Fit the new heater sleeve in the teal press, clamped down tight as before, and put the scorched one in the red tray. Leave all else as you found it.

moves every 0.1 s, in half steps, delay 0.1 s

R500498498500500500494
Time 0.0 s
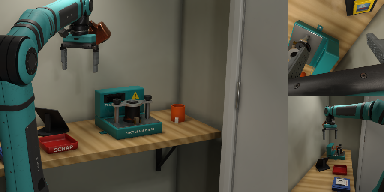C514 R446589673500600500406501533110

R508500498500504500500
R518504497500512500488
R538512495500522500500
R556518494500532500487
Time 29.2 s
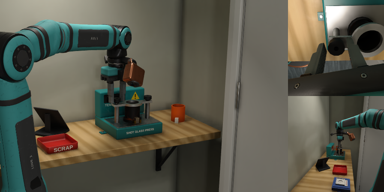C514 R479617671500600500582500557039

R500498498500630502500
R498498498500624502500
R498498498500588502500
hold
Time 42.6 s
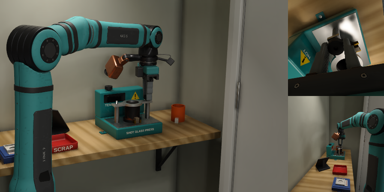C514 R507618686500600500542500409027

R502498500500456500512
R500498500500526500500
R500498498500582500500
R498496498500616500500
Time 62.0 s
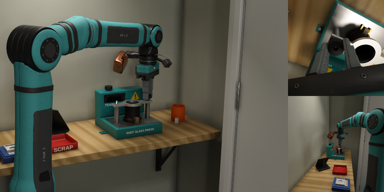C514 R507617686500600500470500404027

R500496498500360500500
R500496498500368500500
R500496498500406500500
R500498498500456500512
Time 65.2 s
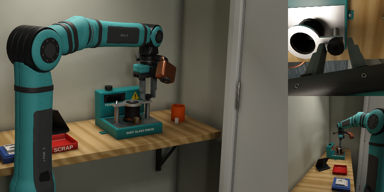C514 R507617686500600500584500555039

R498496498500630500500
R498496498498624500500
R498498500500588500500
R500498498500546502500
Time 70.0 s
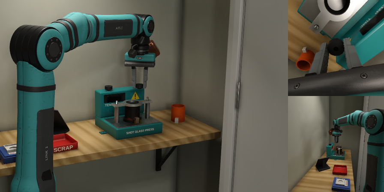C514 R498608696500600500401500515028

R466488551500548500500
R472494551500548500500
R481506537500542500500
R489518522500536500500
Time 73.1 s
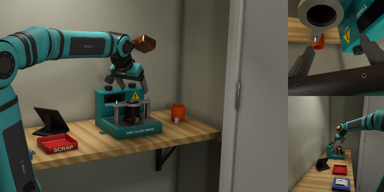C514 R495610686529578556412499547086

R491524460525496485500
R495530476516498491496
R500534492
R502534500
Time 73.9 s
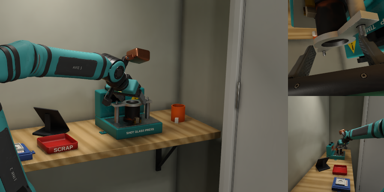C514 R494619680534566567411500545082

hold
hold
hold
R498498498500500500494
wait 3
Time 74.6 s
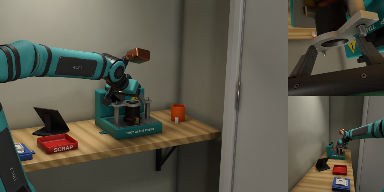C514 R494619681534566567411500545076

R500498498500500500480
hold
hold
hold
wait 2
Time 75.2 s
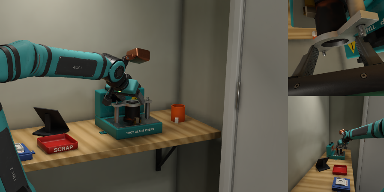C514 R494619680534566567411500545070

R498492498
R498484498
R498472498
R500464498
R500458498
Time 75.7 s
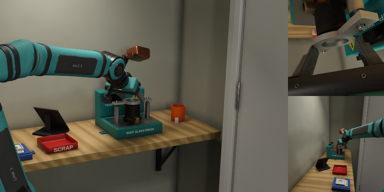C514 R494616680534566567411500545070

R502458494
R517470479502496500500
R539486461502492500500
R574510457500488500500
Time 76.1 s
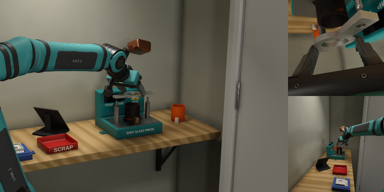C514 R496610679533566568410500544070

R599530466500484500500
R616548488500484500500
R620558510500486498500
R619564528500488498500
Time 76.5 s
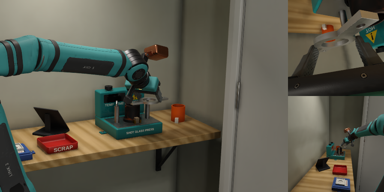C514 R512616674526566571406499535070

R617566538500488498500
R615566542500488500500
R611566542500488500500
R603566540500486500500
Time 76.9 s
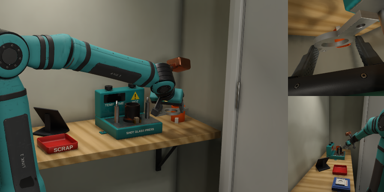C514 R532628681521566572404500528070

R589566535500486498500
R559564524502490498500
R530560511
R508548502
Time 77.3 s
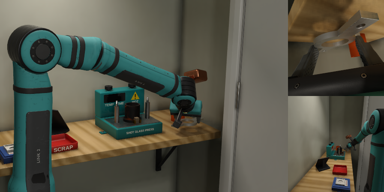C514 R547639687516566574402500521070

R500534498500500500500
hold
hold
hold
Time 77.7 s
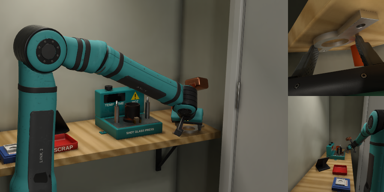C514 R547645687515565574402500521070

hold
R498498500500500500518
hold
hold
hold
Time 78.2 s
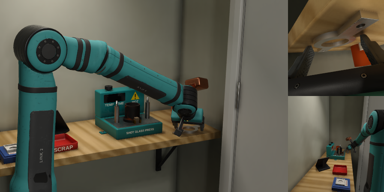C514 R547645687515566574402500521088

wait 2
R494480490
R491460478500498500500
R482440455498492500500
R468434435498486500500
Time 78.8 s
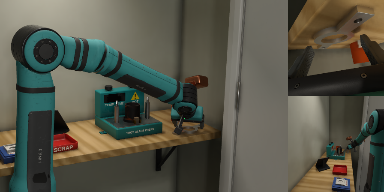C514 R547642685515566574402500520088

R441440426496478500500
R413450425496472500500
R388464438496472500500
R374474449496474500500
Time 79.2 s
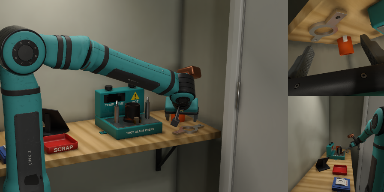C514 R536632673506567574400500507088

R365480461496478500500
R361482469496480500500
R363484475496480500500
R371482483496480502490
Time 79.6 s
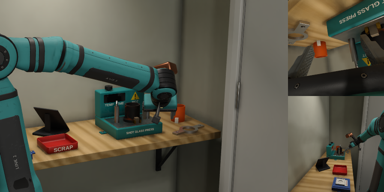C514 R514629666497569573400501494088

R396480498496478502500
R423478513496476502485
R453482536498480502500
R472488555498484500500
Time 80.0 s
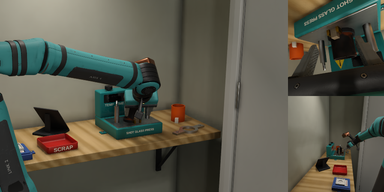C514 R497626666487570570402500482069

R482502563
R484512561500496500497
R486516552
R487516542
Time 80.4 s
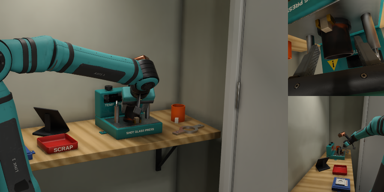C514 R493627677484571568403500477066

R493512528
hold
R498500502
R498498498500500500474
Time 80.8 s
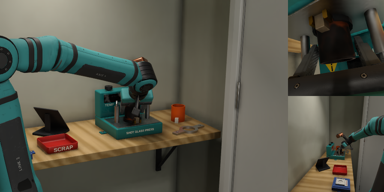C514 R492629682484571569403500477066

hold
hold
hold
hold
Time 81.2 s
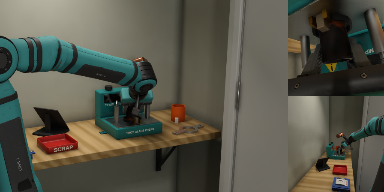C514 R492629682484571568403500477045

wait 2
R498492500502500500497
R500486500502500500497
R500476498
R500470498
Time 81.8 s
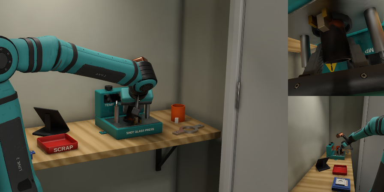C514 R492628682484571569403500477042

R498466498
R498464496
R505468478500502500500
R510474454500504500500
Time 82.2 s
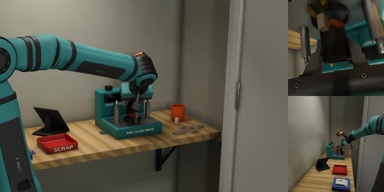C514 R492623682484571569403500477042

R499482424500506500500
R479490403500508500500
R450500400500508500500
R423510407500508500500
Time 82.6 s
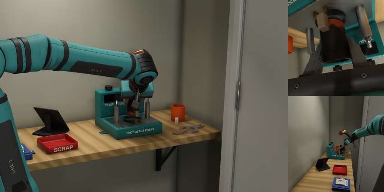C514 R492620671485570569402500480042

R403520420498508500500
R394526428498508500500
R390526434500506500500
R388526438500506500500
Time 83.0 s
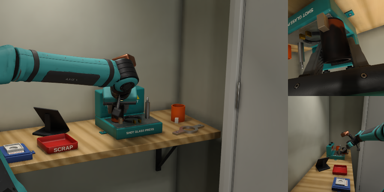C514 R478623657489571570401500485042

R384522440500506500500
R384520444500506500500
R392516452500506500500
R399514458500506500500
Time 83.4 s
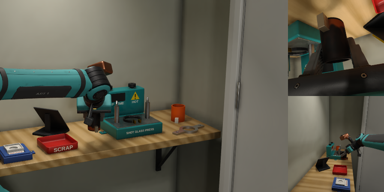C514 R458627647492571570401500489042

R411510467
R423506473500504502500
R435504480500504502500
R441502484
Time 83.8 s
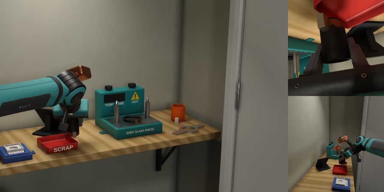C514 R442630641495571571400501492042

R446502486500502500500
R450502488
R466502493
R482500497
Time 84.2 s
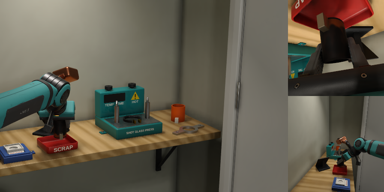C514 R432630638496571571400501494042

R494498500500500502500
hold
hold
R500500502
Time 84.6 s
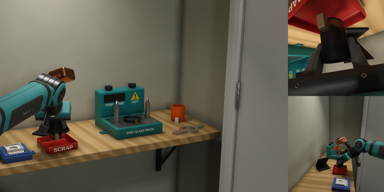C514 R430630637496571571400500494042

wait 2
R500502504
hold
R500502504
hold
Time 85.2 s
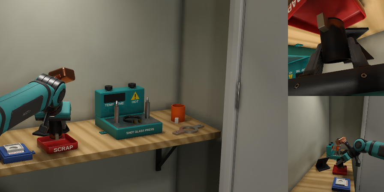C514 R430631638496571571400500494042

hold
R500514506
R500528510
R502536510
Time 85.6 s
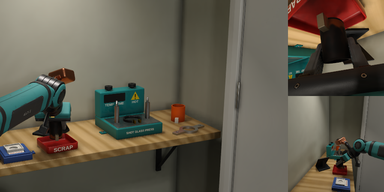C514 R430632638496571571400500494042

R500536506
R500530504
R500522502
R500512502
